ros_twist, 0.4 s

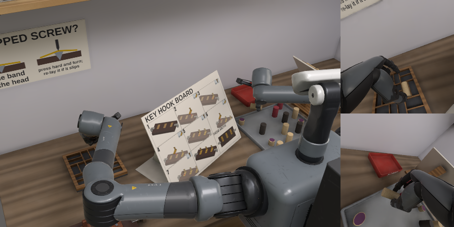R 608 -313 837, 0 -1 -100, 55 -84 0, 9, tips 17 28 124, 25 62 125, 6 45 64, -14 43 57. L 625 383 859, -1 -27 -96, -98 -19 6, 39, tips 17 -9 124, 27 -83 125, 6 -44 75, -13 -40 66. Base. Camera -441 627 1793, 72 -35 -60, -43 -90 1

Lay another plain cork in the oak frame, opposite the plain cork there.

right_twist: {linear: {x: 0.006, y: 0.032, z: 0.168}, angular: {x: 0.17, y: 0.02, z: 0.03}}
right_gripper: {position: 0.000}
right_thumb: {thumb_x: 0.000, thumb_y: 0.000, thumb_z: 0.000}
right_index: {index_x: 0.000, index_y: 0.000, index_z: 0.000}
right_middle: {middle_x: 0.000, middle_y: 0.000, middle_z: 0.000}
right_ring: {ring_x: 0.000, ring_y: 0.000, ring_z: 0.000}
left_twist: {linear: {x: -0.010, y: -0.035, z: 0.152}, angular: {x: -0.06, y: -0.10, z: 0.00}}
left_gripper: {position: 0.039}
left_thumb: {thumb_x: 0.000, thumb_y: 0.000, thumb_z: 0.000}
left_index: {index_x: 0.000, index_y: 0.000, index_z: 0.000}
left_middle: {middle_x: 0.000, middle_y: 0.000, middle_z: 0.000}
left_ring: {ring_x: 0.000, ring_y: 0.000, ring_z: 0.000}
cmd_vel: {linear: {x: 0.000, y: 0.000}, angular: {z: 0.000}}
